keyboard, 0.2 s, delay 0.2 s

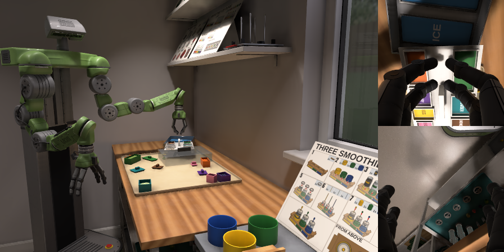R -430 443 1176, 0 100 0, 46 0 89, 126, tips 18 -74 147, 18 74 147, -18 74 147, -18 -74 147. L -70 354 1937, -1 100 -1, 100 1 -3, 10, tips 19 13 147, 18 -13 147, -18 -12 147, -18 12 147. Base. Camera 480, 0 16 99, 100 1 0

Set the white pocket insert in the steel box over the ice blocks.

L> r9 s35 k1 q1 z13
